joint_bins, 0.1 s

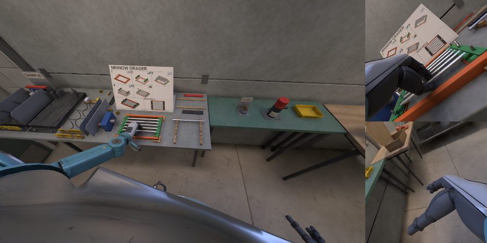R joints -30 73 -52 123 -45 -73 -136, 212 -399 922, 84 22 -49, 0 -91 -42, 96, tips 15 -12 123, 21 106 124, 4 106 125. L joints -10 48 -25 93 -44 -32 102, 416 418 870, 43 11 -90, -86 -24 -44, 7, tips 15 -35 125, 24 -57 126, 7 -58 125. Torso joints 461. Base. Head 18 52. Camera 98 24 1511, 58 19 -79, 32 -95 0

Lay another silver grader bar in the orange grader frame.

128 128 128 128 128 128 128 255 128 128 128 128 128 128 128 128 128 128 128 128 128 128 128 128 23 128 129 128 128 127 128 128 127 128 128 128 128 128 128 128
